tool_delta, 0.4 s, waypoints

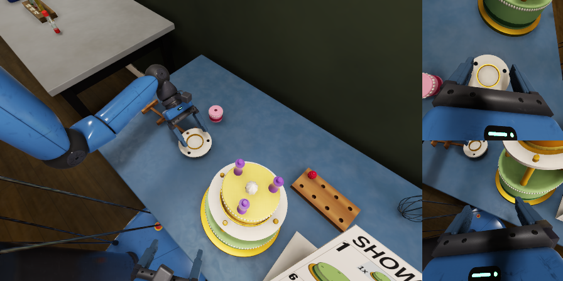R -89 515 16, 14 71 69, 98 0 -20, 94. L -71 589 374, 47 70 -53, -75 0 -66, 80. Base. Camera 669, -2 86 52, 100 2 0

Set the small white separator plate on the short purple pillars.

R500500500 L472497520500499500500
